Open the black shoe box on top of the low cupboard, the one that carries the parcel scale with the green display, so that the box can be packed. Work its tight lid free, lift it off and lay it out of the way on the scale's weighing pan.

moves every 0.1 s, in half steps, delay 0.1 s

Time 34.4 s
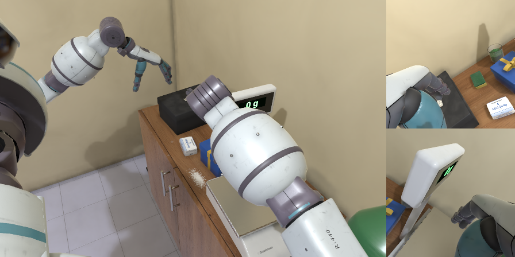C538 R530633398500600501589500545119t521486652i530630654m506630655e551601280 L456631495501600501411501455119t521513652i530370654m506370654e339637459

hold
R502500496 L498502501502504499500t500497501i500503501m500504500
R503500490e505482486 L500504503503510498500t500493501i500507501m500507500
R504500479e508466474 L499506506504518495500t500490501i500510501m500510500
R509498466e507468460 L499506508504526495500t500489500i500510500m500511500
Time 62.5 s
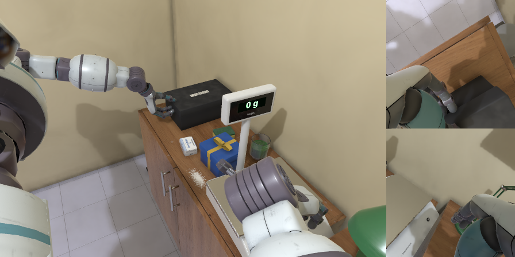C538 R545633333500600501589500545119t521486652i530630654m506630655e531590204 L470679531581537545533407518026t522463654i531419655m505414656e336599475

L502498499t500497499i500506500m500502499
Lt500498499i500507499
Li500508499
Li500504499
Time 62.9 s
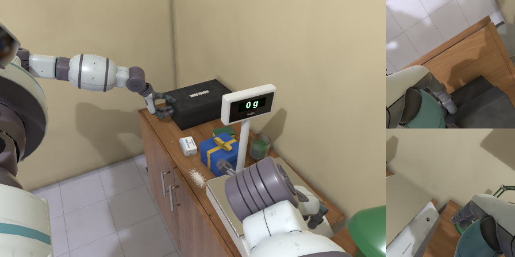C538 R545633333500600501589500545119t521486652i530630654m506630655e531590204 L469679531581537545532407518024t521463654i530421656m505416654e336598475

Lt501487496i499509497m501504499
Lt502476493i499515495m501507498
Lt503469489i499521493m501510497
hold
L501498502
L500498500t503472490i499522492m500511496e498506497
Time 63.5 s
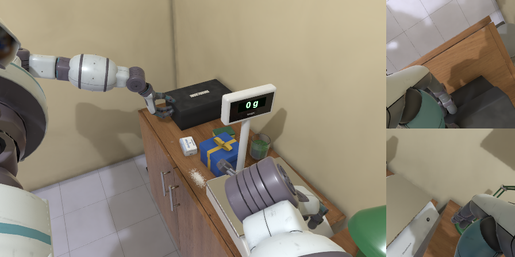C538 R545633333500600501589500545119t521486652i530630654m506630655e531590204 L469679531581537545533407518022t521460653i530421656m506415655e336598475

hold
hold
hold
hold
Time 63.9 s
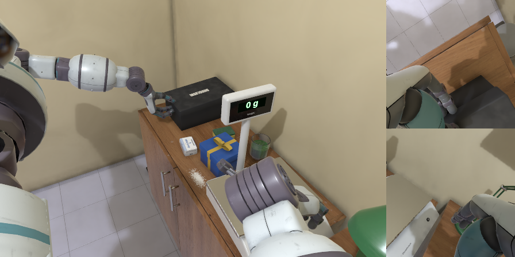C538 R545633333500600501589500545119t521486652i530630654m506630655e531590204 L469679531581537545532407518021t521460653i530421656m506415655e336599475

L496496498
L491494494
L484492489
L480484487
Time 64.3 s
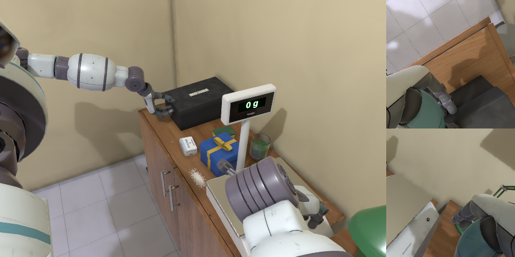C538 R545633333500600501589500545119t521486652i530630654m506630655e531590204 L468678530581537545532407518021t521460653i530421656m506415655e334595474

L480472487
L480462487
L483452491
L487446493
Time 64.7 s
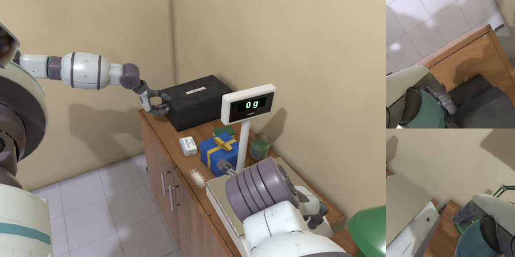C538 R545633333500600501589500545119t521486652i530630654m506630655e531590204 L464671527581537545532407518021t521460653i530421656m506415655e327600470

L495450496
L499462498
L500478500
hold
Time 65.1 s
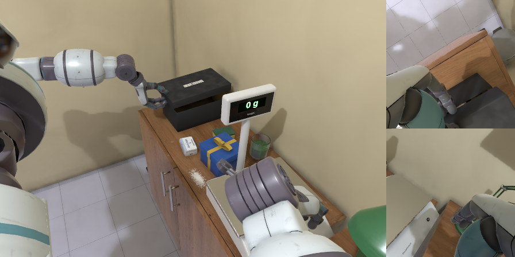C538 R545633333500600501589500545119t521486652i530630654m506630655e531590204 L462662527581537545532407518021t521460653i530421656m506415655e324602467

hold
hold
Le498518494
Le498528491
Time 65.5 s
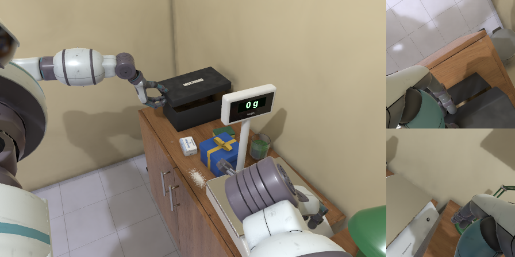C538 R545633333500600501589500545119t521486652i530630654m506630655e531590204 L462662527581537545532407518021t521460653i530421656m506415655e324603467

Le500534490
L500498500e501536489
L500500497t504473491e501534489
L509498483e502520493
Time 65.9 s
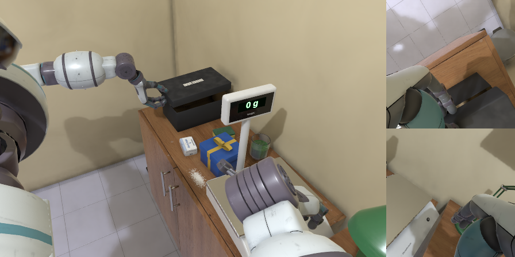C538 R545633333500600501589500545119t521486652i530630654m506630655e531590204 L462661526581537545532407518021t521460653i530421656m506415655e324610465

L517498467
L525494448
L533494432500498500500
L541490418e519504511
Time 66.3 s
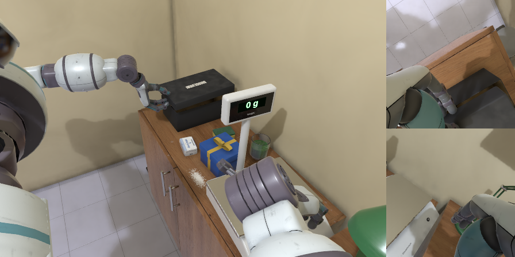C538 R545633333500600501589500545119t521486652i530630654m506630655e531590204 L467661516581537546532407518021t521460653i530421656m506415655e326610466

L545490410e525508513
L547490406499498498500e531494521
L547488406e538484526
L543492414e542480528
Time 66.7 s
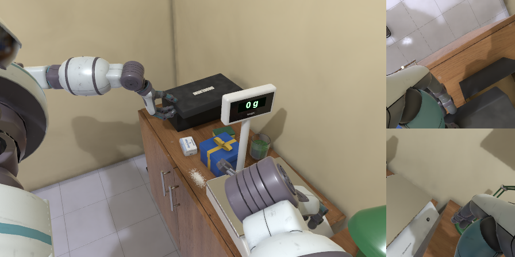C538 R545633333500600501589500545119t521486652i530630654m506630655e531590204 L476658495580537547531407519021t521460653i530421656m506415655e333609470

L538494425498500501500
L535490428
L537480424
L539468422497500500500e558572496
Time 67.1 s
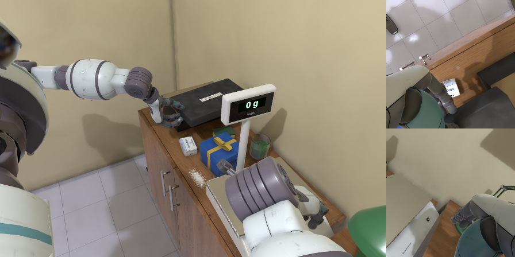C538 R545633333500600501589500545119t521486652i530630654m506630655e531590205 L484656478580538547532407520021t521460653i530421656m506415655e343614474

L535444430e563562500
L529424440t504474491m500512495e565540506
L520410457e560518512
L514398472
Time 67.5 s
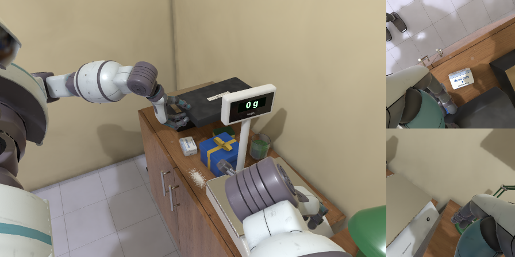C538 R546633333500600501589500545119t521486652i530630654m506630655e531590204 L490640465579538547532407520021t521460653i530421656m505415655e357623475

L510398480
L508396481499498498500
L510394480e576494517
L511394481e583492517
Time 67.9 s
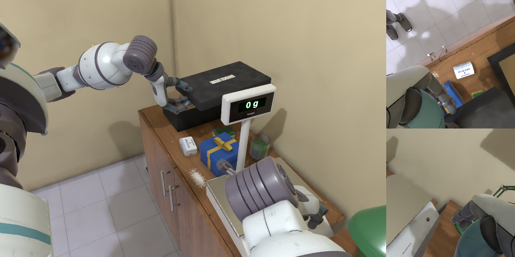C538 R545633333500600501589500545119t521486652i530630654m506630655e531590204 L491617460579538548532408521021t521460653i529421656m505416655e371621479

L511396481500500500500e588486516
L510400477e594480514
L514412469e594478511
L519426463499502498500e578456513
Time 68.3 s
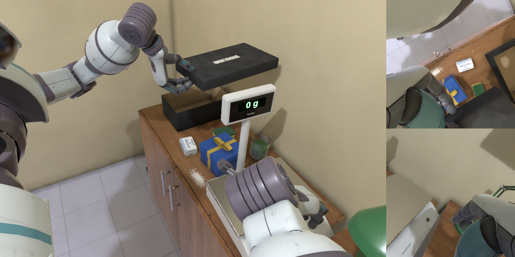C538 R545633333500600501589500545119t521486652i530630654m506630655e531590204 L493596455579539548532408521021t521460653i529421656m505416655e391617481

L526440452e565432519
L533454434500504500500e568426516
L539466422e577432509
L544474413497506500500e586438500
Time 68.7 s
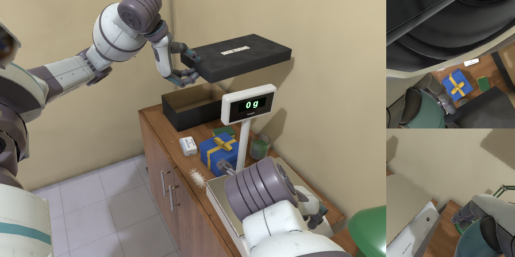C538 R545633333500600501589500545119t521486652i530630654m506630655e531590204 L500586441580538546532408521021t521460653i529421656m505416655e407602484

L547484406497508500500e588444496
L545488405e584432491
L544492403499506498500e575422490
L541496403497508500500e569414485
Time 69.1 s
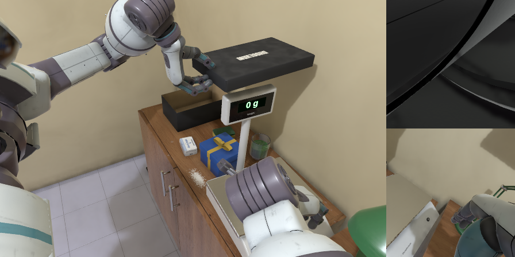C538 R546633333500600501589500545119t521486652i530630654m506630655e531590205 L509583420582538543533408520021t521460653i529421656m505416655e427587482

L540502401e570412479
L540500401497506500500e569404472
L540504401497508500500e566404467
L540506401e567400459
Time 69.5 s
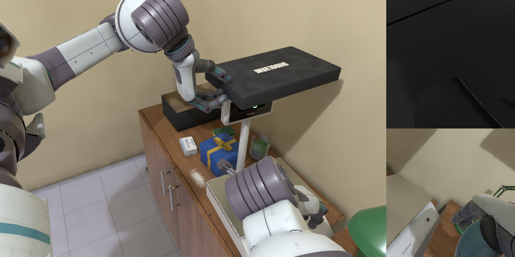C538 R545633333500600501589500545119t521486652i530630654m506630655e531590205 L517583398583538540534408519021t521460653i529421656m505416655e442566475

L537512404497506500500e568414450
L532528407498506501500e574458448
L524552419498506501500e572504452
L511580446
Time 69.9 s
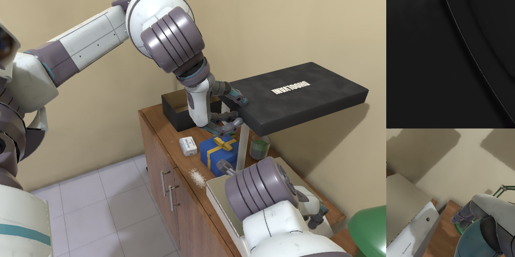C538 R545633333500600501589500545119t521486652i530630654m506630655e531590205 L524590378584539538535408517021t521460653i529421656m505416655e458555463

L499598473497504500500
L487604493
L480604500
L476604501
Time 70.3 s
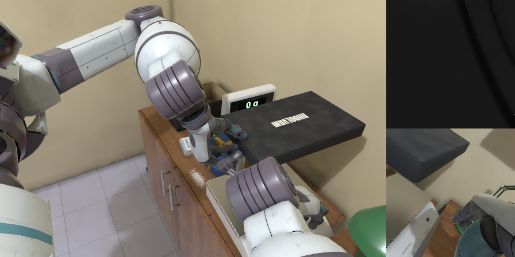C538 R545633333500600501589500545119t521486652i530630654m506630655e531590204 L522612375585539537535408518021t521460653i529421656m505416655e462569463

L476604501
L474604502
L472604503t503475492m501512495
L471604505e485560507
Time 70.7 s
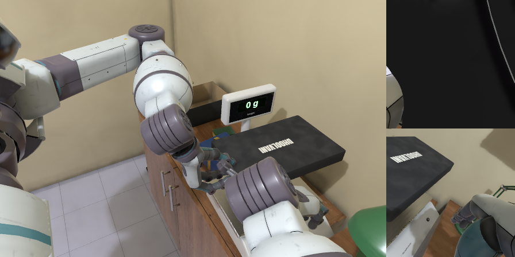C538 R546633333500600501589500545119t521486652i530630654m506630655e531590204 L517635375585539536535408518021t521460653i529421656m505416655e459584464

L471604505e484558505
L475604504e480562503
L482598503
L489584506
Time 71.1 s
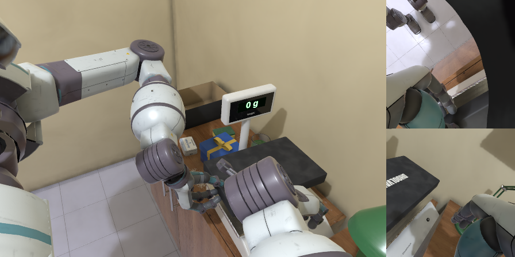C538 R545633333500600501589499545119t521486652i530630654m506630655e531590204 L512657377585539536534408518022t521461653i530421656m506416654e456597465

L494568505
L497548502
L498530501
L498512501
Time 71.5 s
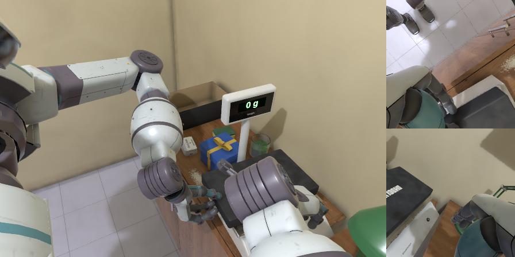C538 R545633333500600501589500545119t521486652i530630654m506630655e531590204 L511668377585539536535408518022t521461653i530421656m506416654e453603465

hold
hold
L500502497
L502506496
L502508496500498503500
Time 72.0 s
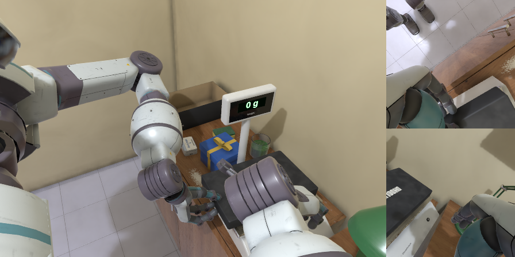C538 R545633333500600501589500545119t521486652i530630654m506630655e531590204 L511669377585539536535408518022t521461653i530421656m506416654e453604465

L504508495
L504510495
L500512497
L500510500500500500500
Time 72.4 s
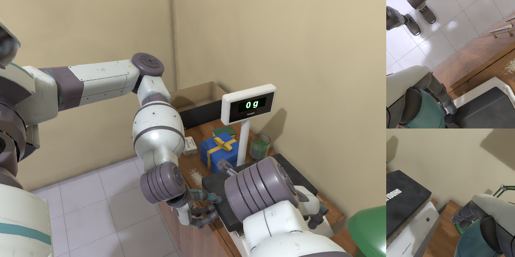C538 R545633333500600501589500545119t521486652i530630654m506630655e531590204 L512671376584541537536409519022t521461653i530421656m506416654e454606463

L500510500
L500510500
L500510500
L500512500
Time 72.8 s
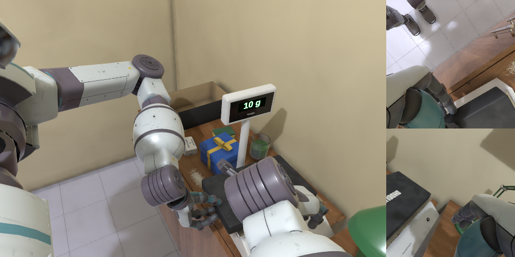C538 R545633333500600501589500545119t521486652i530630654m506630655e531590204 L512673376584541537536409519022t521461653i530421656m506416655e454607463

L500512500
L500500500
L500498500
hold
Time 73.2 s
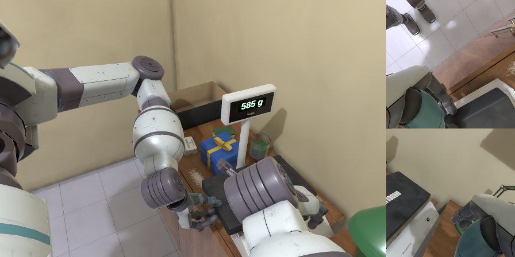C538 R545633333500600501589500545119t521486652i530630654m506630655e531590204 L512674376584540537536409519022t521461654i530422655m506416655e454607463

hold
hold
hold
Lt503476492i500519493m500511495
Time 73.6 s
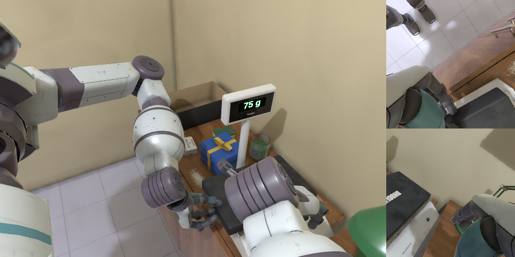C538 R545633333500600501589500545119t521486652i530630654m506630655e531590204 L512674376584540537536409519022t521461654i530422655m506416655e454607463

Lt501489497i500509497m500505498
L499500498t500501500i500499500m500499500
hold
Lt500501500i500499500m500499500
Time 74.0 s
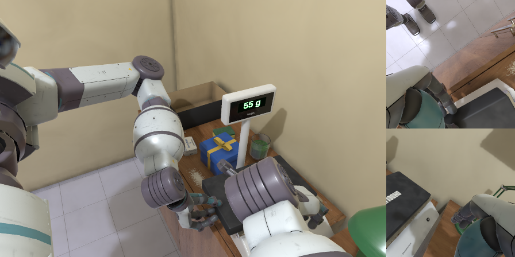C538 R545633333500600501589500545119t521486652i530630654m506630655e531590204 L512674376584540537536409519024t521462654i530421655m506415655e454607463

Lt500501500i500499500m500499500
Lt500502500i500498500m500498500
Lt500506500i500494500m500495500
Lt501511500i500491500m500492500
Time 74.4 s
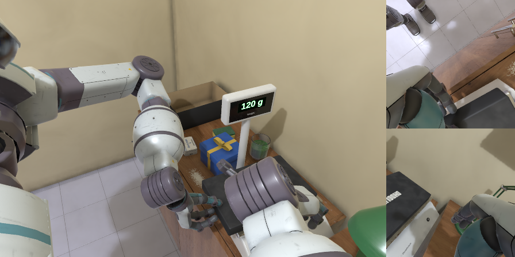C538 R545633333500600501589500545119t521486652i530630654m506630655e531590204 L512674376584541537536409519027t521464654i530419655m506413655e454607463

Lt501511500i500490500m500490500
Lm500493500
Li500497499m500498499
hold
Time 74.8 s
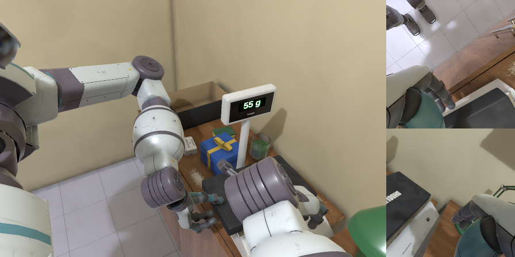C538 R545633333500600501589500545119t521486652i530630654m506630655e531590204 L512674376584541537536409519049t521476654i530409655m506403655e454607463

Lm500502500
Lm500502501
Lm500503500
Lm500503500
L497500500
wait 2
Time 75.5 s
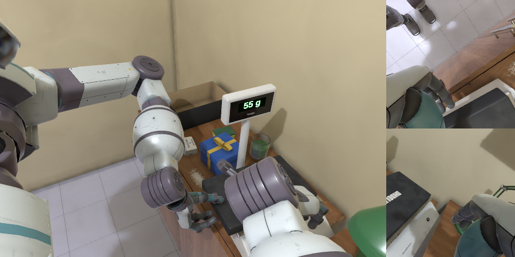C538 R545633333500600501589500545119t521486652i530630654m506630655e531590204 L511674376584541537536409519047t521476654i530409654m506408654e454607463

L499500498
hold
L497500500
L496500498
